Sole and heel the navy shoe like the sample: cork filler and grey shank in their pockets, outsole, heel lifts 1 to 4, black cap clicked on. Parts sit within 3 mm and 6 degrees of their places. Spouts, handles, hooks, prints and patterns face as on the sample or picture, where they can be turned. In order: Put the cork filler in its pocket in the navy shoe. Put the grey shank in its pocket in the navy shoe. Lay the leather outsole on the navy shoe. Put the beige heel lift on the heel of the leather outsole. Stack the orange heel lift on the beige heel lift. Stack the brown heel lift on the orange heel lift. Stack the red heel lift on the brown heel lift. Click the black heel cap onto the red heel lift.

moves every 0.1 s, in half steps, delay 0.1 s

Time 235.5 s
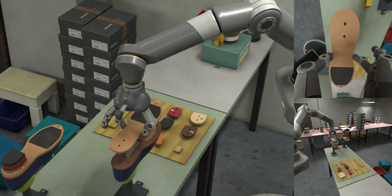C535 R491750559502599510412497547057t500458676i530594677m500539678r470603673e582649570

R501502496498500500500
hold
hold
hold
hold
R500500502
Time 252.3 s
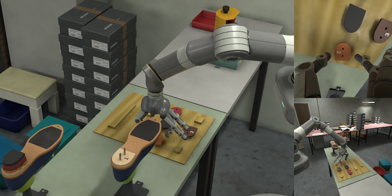C535 R512806626503600499598496479074t500450676i530623658m500547678r470624657e564675573

hold
R500506500
R500516500
R500524500
R500528500
R500522500
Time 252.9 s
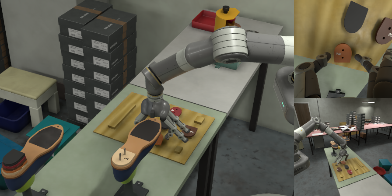C535 R512810626504600499598496479074t500450676i530623658m500547678r470624657e563678573

R500510500
R500504500
hold
hold
hold
Rt500505500m500495500
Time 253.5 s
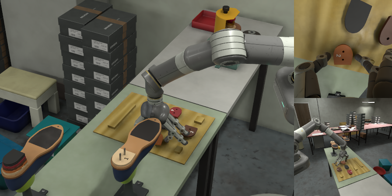C535 R512812626503600499598497479073t500450676i530623658m500547678r470624657e563679573

hold
Rt500505500m500495500
Rt500505500m500495500
Rt500505500m500495500
Rt500505500m500495500
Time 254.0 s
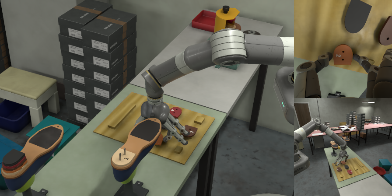C535 R512812626503600499598497479058t500458676i530623658m500539678r470624657e563679573

Rt500505500m500494500
Rt500502499i500501499m500496499
Rt500505499i500499501m500492498r500498502
Rt500508498i500495505m500487497r500493506
R502492500i500491507r500491508
R502480500t500509498i500492506m500487497r500491507
R500456500500496500500i500492506r500491507
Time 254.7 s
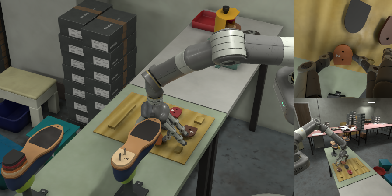C535 R512811626503600499598497479056t500459676i530616664m500538678r470617663e563678573

R498430500500488500500t500508499i500492505r500494504
R498404500500472500500i500492505r500497502
R500386498500454500500i500492505
R499378494500440500500i500492505r500497502
R498378491500432498500
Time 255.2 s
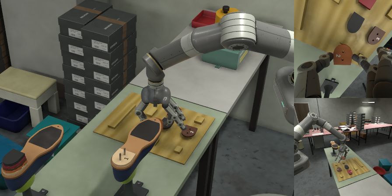C535 R512787626502600500600498506056t500459676i530604672m500538678r470608670e573657574

R493382480500426498500
R487388469500420498500
R482400454500418498500
R477418437500420498500
R473436424500420498500
